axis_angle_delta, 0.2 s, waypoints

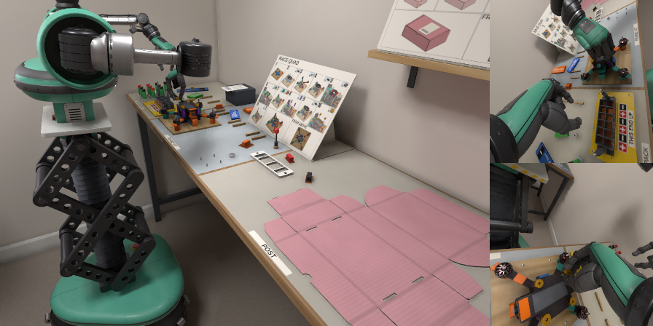R 359 136 109, 1 2 -100, -74 67 1, 6, tips 16 34 124, 24 57 125, 6 55 125, -10 42 56, -22 42 51. L 384 354 185, 0 0 -100, -64 77 -1, 21, tips 15 -22 125, 16 -72 125, 6 -44 75, -10 -40 66, -21 -39 60. Base. Camera 2 -1163 494, 40 79 -47, 89 -46 -1

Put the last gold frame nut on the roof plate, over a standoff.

right position: 0.0 -0.1 -0.5; rotation: 0.99 -0.11 -0.01 1.8; gripper: 0.0; thumb: 0.1 1.1 -0.3; index: -0.2 -0.5 -0.2; middle: 0.0 -0.5 -0.3; ring: 0.0 0.0 0.0; little: 0.1 0.0 0.0
left position: 0.0 0.0 0.0; gripper: 2.1; thumb: 0.0 0.0 0.0; index: 0.0 0.1 0.0; middle: -0.1 0.0 0.1; ring: 0.0 0.0 0.0; little: 0.0 0.0 0.0
base: 0.0 0.0 0.0
